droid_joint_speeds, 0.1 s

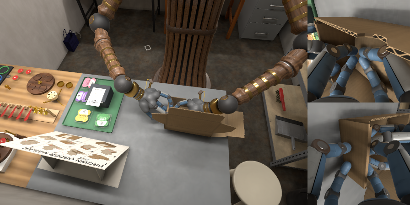R joints 59 48 -94 93 89 -62 -18, 645 -77 59, 2 73 -68, 71 47 52, 45, tips 0 -36 180, 28 -3 177, -4 29 177, -35 -5 179. L joints 43 61 -109 87 107 -40 -21, 645 -28 25, -1 -76 -65, -69 48 -54, 11, tips 0 14 178, 17 0 179, 0 -17 179, -14 0 178. Torso joints 412. Base. Camera 1058 -46 862, -49 -12 -86, -18 98 -4

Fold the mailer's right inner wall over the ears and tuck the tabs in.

[-0.01, 0.00, 0.01, 0.00, 0.00, 0.00, 0.01, 0.85, 0.000, 0.025, -0.003, 0.011, 0.005, 0.011, 0.010, 0.009, 0.007, 0.014, 0.016, -0.001, 0.00, 0.00, 0.00, 0.00, 0.00, 0.00, 0.00, 0.89, 0.000, 0.013, 0.007, 0.000, 0.000, 0.000, 0.000, 0.000, 0.000, -0.016, 0.005, 0.012, 0.001, 0.000, 0.000, 0.00]
